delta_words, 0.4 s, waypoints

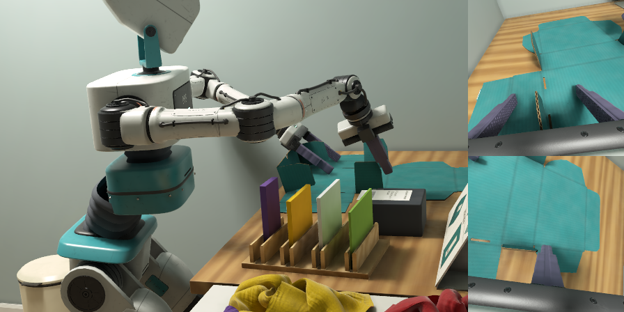R 355 480 1795, 41 87 27, 90 -34 -27, 0. L 251 532 2096, 75 62 -22, -29 1 -96, 128. Base. Camera 552, -2 23 97, 100 8 0

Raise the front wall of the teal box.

R down 3 away 3 ccw 2 L right 3 down 16 away 3 tipaway 2 tipright 1
